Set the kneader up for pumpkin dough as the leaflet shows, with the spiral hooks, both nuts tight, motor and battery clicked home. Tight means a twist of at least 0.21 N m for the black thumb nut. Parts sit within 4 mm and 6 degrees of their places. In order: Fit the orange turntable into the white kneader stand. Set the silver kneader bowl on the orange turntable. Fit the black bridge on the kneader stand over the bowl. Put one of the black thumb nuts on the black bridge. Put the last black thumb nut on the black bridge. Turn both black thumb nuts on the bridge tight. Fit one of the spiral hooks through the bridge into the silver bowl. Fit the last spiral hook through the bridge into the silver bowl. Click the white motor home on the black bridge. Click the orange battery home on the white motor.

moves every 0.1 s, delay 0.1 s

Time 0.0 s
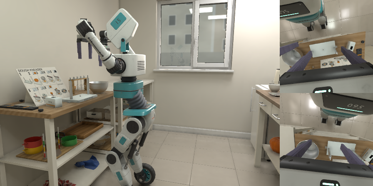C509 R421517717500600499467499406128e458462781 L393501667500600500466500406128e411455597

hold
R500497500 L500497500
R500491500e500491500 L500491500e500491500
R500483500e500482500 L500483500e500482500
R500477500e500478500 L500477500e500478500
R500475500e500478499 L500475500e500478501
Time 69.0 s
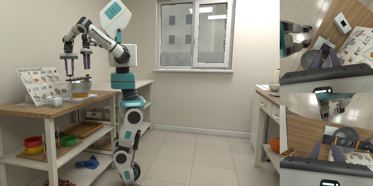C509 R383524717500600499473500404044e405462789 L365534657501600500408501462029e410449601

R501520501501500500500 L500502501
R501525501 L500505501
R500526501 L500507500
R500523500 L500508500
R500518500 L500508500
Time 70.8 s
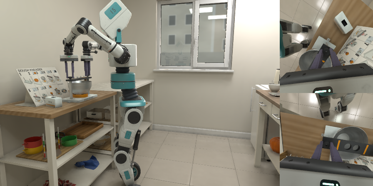C509 R384538717499600500473500404031e402468790 L365538657501600500408501462029e410450601

R500500501500532500500 L500500501500534500500
R500500501500547500500 L500500501501549500500
R500500501500552500500e504491498 L500500501500554500500
R500500501500552500500 L501500500500555500500
R500500501500552500500 L501500500501554500500
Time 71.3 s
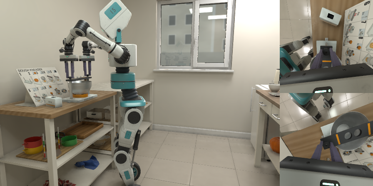C509 R384539717500600500422500437031e403465789 L365538657500600499403501525029e407455598

R500500502500553500500e505490499 L501500500500554500500e496511494
R500500502500553500500 L501500500500555500500
R500500502500552501500 L501500500500555499500
R500500502500552501500e506490498 L501500500500554499500
R500500502500552500500 L501500500500554500500
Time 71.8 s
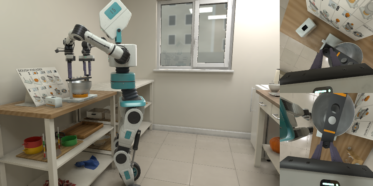C509 R383539717501600500405501530031e405460788 L364538658500600499471501596029e404461595

R500500502501552500500 L501501499500554500500
R500500502501552501500e507487496 L501501499500554499500e497509496
R500500502501553501500 L501501499499555499500
R500500502501553500500e504493498 L501501499500555500500
R500500502501552500500 L501501499500554499500
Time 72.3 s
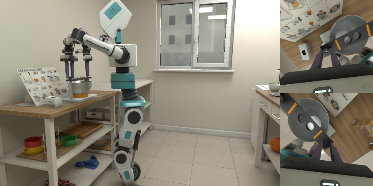C509 R383539717500600499473501596031e409454786 L364538658499600500567501574029e402467593

R500500502501552500500e501498500 L501501499499554500500
R500500502501552500500e499502501 L500501499499554500500
R501500502501552500500e500501501 L500501499499554500500
R501500502501552500500e500500500 L500501499499555500500
R501500502501552500500 L500501499499555500500
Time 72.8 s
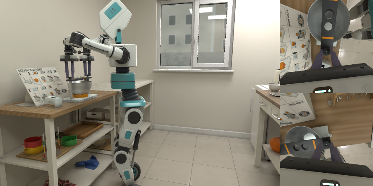C509 R383539717500600499565501576031e409454786 L365539658499600501598501481029e401473591

R500500502501552500500 L500501499499554500500
R500500501501541500500 L500501499499554500500
R500500502501520500500 L499501499499554501500e499505499
L499501499500554501500
L499501500500555501500
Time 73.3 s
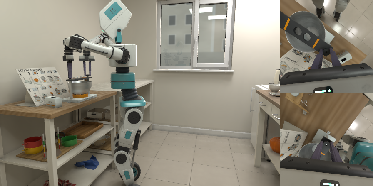C509 R384539717499600499600501510031e411451785 L365539658500600501534501406029e399477591

L499501500500555501500
L499501500500554501500
L499501500500542501500
L499501500500520500500
L499501500500505500500
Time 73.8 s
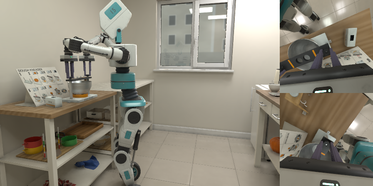C509 R384539717499600499600501509031e411451785 L365539658501600500443501418029e398481591

hold
hold
R500500501501499500510 L500501500500500501511
hold
hold
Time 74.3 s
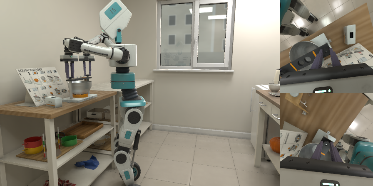C509 R384539717499600499600501509031e411451785 L365539657500600500439500421031e398481591

hold
hold
R500500500500500500500
R500500500500488500500 L499499500500488500500e501495500
R500500500500466500500 L500499500500466500500
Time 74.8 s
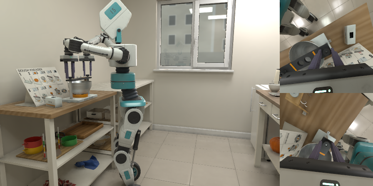C509 R383539717499600500599501512041e411451785 L365539657500600500441500419040e398481591

R500500500500452500500 L500500500500451500500
R500501501500447499500e495512505 L500500500500447500500
R500500500500446500500 L500500500500447500500
R500500500500447500500 L500500500501447500500e503491499
R500500500500447500500 L500500500501447500500
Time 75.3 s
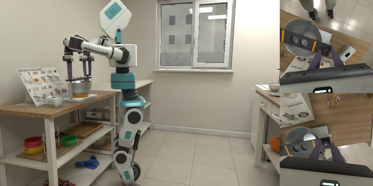C509 R383539717500600499551501586041e408457787 L365539657500600500528500404040e399478591

R500500500500447500500 L500500500500446500500
R500500500500447500500e496508502 L500500500500446500500
R500501500500447499500 L500500500500447500500
R500500500500446500500 L500500499500447500500
R500500500500446500500e496508501 L500500500500447500500e503490501
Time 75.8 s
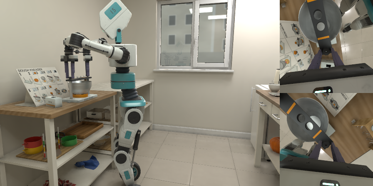C509 R384539717501600500455501589041e405462789 L365539657500600500596500472040e400474591

R500500500500447500500 L500500500500447500500
R500500499500447500500 L501499500500447500500
R500500500500447500500e496508500 L500500500500446500500
R500500500500447500500 L500500500500446500500
R500500500500446499500 L500500500500447501500
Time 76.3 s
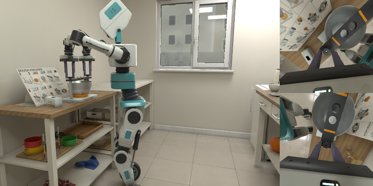C509 R383539717500600500400500509041e403467790 L365539657500600499574500567040e402469592

R500501500501446499500e496506499 L500500500500447501500e505487503
R500500500500447500500 L500500500500447500500
R500499500500447500500 L501499500500447500500
R500500500500447500500e497506500 L500500501500446500500
R500501500500447500500 L500500500500446500500
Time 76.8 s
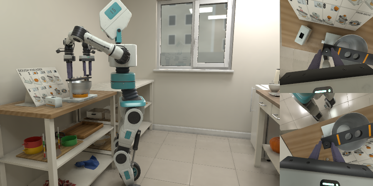C509 R383539717500600500439500420041e401472790 L365539657500600499483501599040e404463594

R500500500500446500500 L500500500500447500500
R500500500500446500500e499504500 L501500500500447500500
R500500500500447500500 L500500501500447500500
R500500500501447500500 L500500500500447500500e507485508
R500500500501447500500 L499500500500447500500
